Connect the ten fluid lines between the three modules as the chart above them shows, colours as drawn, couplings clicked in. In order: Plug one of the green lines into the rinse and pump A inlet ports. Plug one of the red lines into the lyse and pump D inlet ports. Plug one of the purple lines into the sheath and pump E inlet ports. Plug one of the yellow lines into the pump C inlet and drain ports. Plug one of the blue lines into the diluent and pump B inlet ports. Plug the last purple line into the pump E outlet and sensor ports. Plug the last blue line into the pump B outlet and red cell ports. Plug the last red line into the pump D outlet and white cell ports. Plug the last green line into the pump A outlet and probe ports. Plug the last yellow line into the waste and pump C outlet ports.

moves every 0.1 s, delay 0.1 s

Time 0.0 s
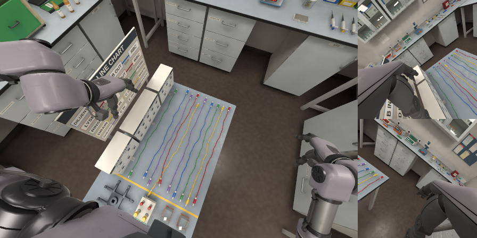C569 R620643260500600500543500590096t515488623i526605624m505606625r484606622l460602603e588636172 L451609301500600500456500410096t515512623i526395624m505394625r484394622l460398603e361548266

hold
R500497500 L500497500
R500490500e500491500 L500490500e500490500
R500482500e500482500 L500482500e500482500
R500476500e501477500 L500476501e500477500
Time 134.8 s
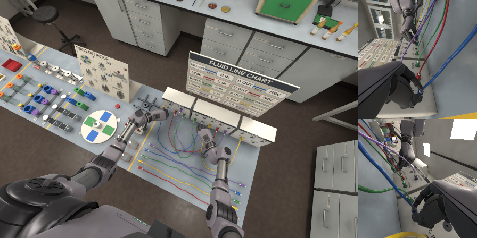C569 R537720312507559580438439550001t513536624i521558625m505545563r488543556l472540551e536651203 L476719341530565570405522520000t510464624i521443626m505455563r488457555l472460551e418651246

Lt506487496
R500500500
hold
hold
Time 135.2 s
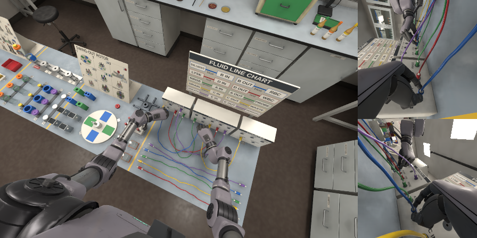C569 R537720312507560580438439550001t514535624i521559625m505545563r488543556l472540551e536651203 L477720341530565570405522520001t512465624i521443626m505455563r488457555l472460551e419651247

hold
hold
R501501503 L501500502499500500500
R502501506501501500500 L502500504
R504500507 L503499506
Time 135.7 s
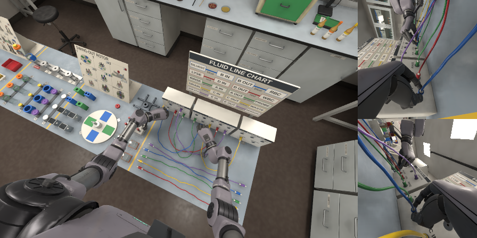C569 R537720314507559580439439550001t514535624i521559625m505545563r488543556l472540551e538650205 L477719342530566569405523519001t512465624i521443626m505455563r488457555l472460551e420651248

R503500505501500500500 L503500505
R502500504 L502500504
R502499505 L502499505t504486496r500500501
R502499504t502513496i499488495 L502499505t503484495i499515494
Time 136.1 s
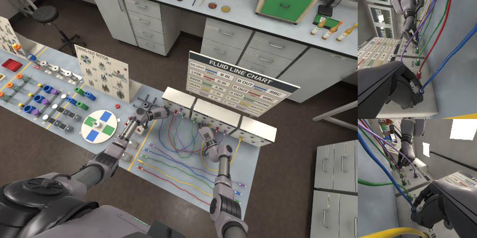C569 R538720315507558581439439550001t515535624i521558625m505545563r488543556l472540551e540649208 L478719343530566569405523519001t512465624i521443626m505455563r488457555l472460551e421651249

R503498504t503516495i499485494 Lt504482494i499517493
R503498505t503519493i499482492 L502499504t504479492i498520491
Rt504521492i498480491 L502498505t505476491i498522490
Rt504524490i498478489 L503498505t505474490i498524488
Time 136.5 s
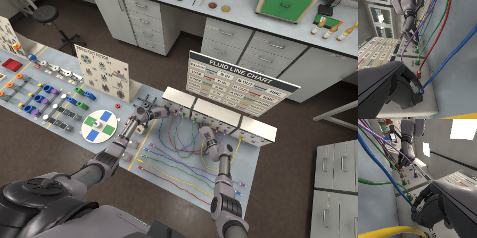C570 R539720316507559581439439550001t514535624i521558625m505545563r488543556l472540551e540649209 L478720344529566569404522519000t511464624i521443626m505455563r488457556l472460551e421650250

Rt505526489i498476488 Lt507472488i498527486
hold
hold
R502497506t507525490 L503498504t509473489i498525487
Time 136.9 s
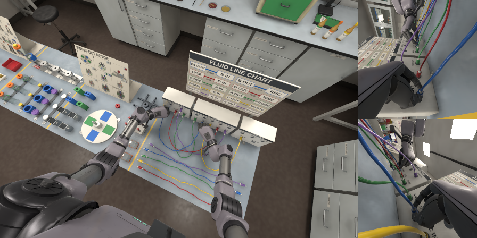C570 R539720316507559581439439550000t512536624i521558625m505545563r488543556l472540551e541649209 L478719344529566569404522519000t509464624i521444626m505455563r488457556l472460551e421650251

R502497506t507524490i498478489 L503498505
R502496507 L504498507t508475490i498524488
R503496509 L505497509
R503496510t506523491i498479490 L506496510
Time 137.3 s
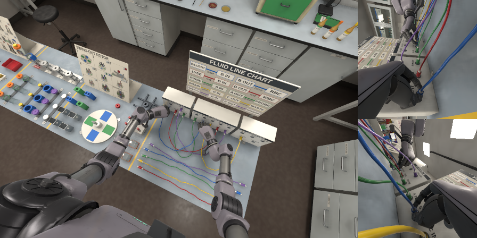C570 R539720316507559581439439550000t513536624i521558625m505545563r488543556l472540551e541648210 L478719344529566569404522519000t510464624i521444626m505455563r488457556l472460551e422650251

R504494512 L507495511
R505493513 L507494513
R506493514 L508494514
hold
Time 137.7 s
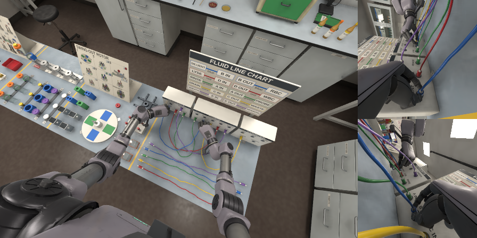C570 R539720317507559580439439550001t514536624i521558625m505545563r488543556l472540551e542648212 L479719345529567568404522519000t510464624i521444626m505455563r488457556l472460551e423650252

R505493513 Lt507476490
hold
hold
R502497506501500500500t502512496i499489496 L503497506t503487496i499512495
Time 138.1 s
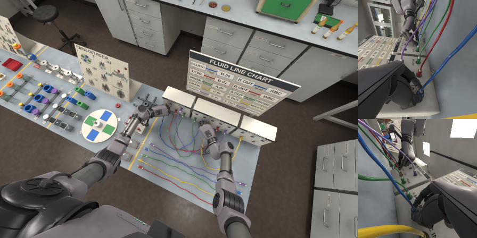C570 R540720318507559580439439550001t514535624i521558625m505545563r488543556l472540551e542647213 L479719346529567568404522519000t511465624i521444625m505455563r488457556l472460551e423650253

R501499502500500500500t499500500i500499500 L500499502500500500500t500499500i500499500
R500498499t500499500i500501500 L499498499t500501500
R499496495 L497495495
R498489485t501500500i500500499 L494489487t500501500i500500499
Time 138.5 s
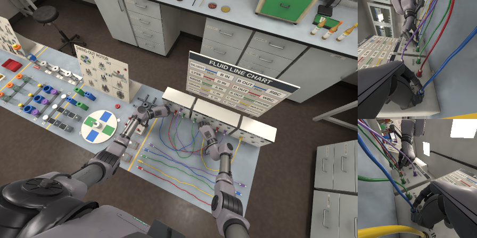C569 R539719317507559580439439550003t514533624i522559625m505545563r488543556l472540551e540649209 L478718345529567569404522519002t510466624i521442626m505455563r488457556l472460551e421651250

R497483474t500499500i500501500 L490483479i500499500
R498474468t500495500i500505500m500499503r500499503l500499502 L486475475t502505500i501495500m500501504r500501503l500501503
R500467468t501495500m500499507r500499505l501498505 L486468476t503506500i500493500m500502507r500502506l501502505
R500463469i500504501m500499509r500499505l501498506 L485464476t504505500m500502508r500503507l501502506
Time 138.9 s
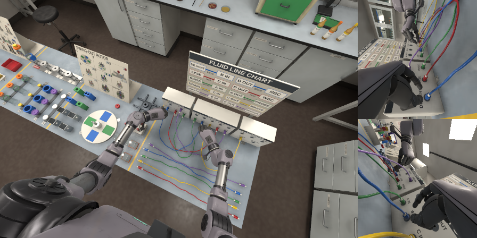C569 R539711307506560580439439550006t514531624i522561625m505544564r488542557l472539552e531653194 L474710337529567568404522519005t511468624i522440625m505456565r488458557l472460552e414651241

R500463469r500499506l500499505 L485464476m500500506r500502506l500502505
R500469473m500500505r500499505l500500504 L487469479m500499505r500501504
R500475479r500499504 L490475484l500500502
R500483486 L493484489r500500502
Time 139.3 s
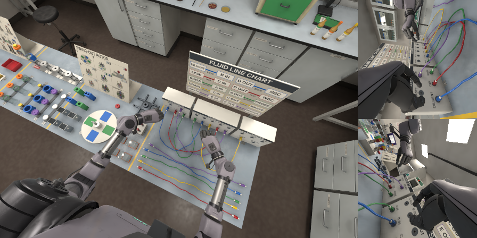C569 R538697294507560580439439550010t515529624i522564626m505543573r489541564l473538558e520654177 L468696327529567568404522519011t514472624i522435625m505457573r489460565l473463558e401648230

R500489492r500499501 L496490494l500500501
L499496497
Rr500500501 L500498499
R500500500
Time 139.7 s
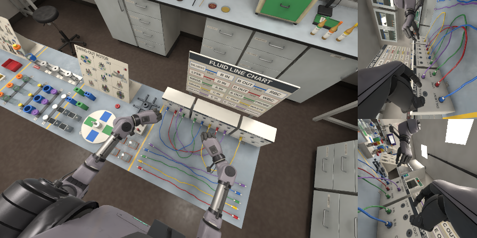C569 R538693291507559580439439550010t515529624i522564626m505543574r489540566l473538559e518653173 L466692325529567568404522519011t514472624i522435625m505456574r489460566l473463559e396646227

hold
B499499500
B493493500
B483483500
B474474500
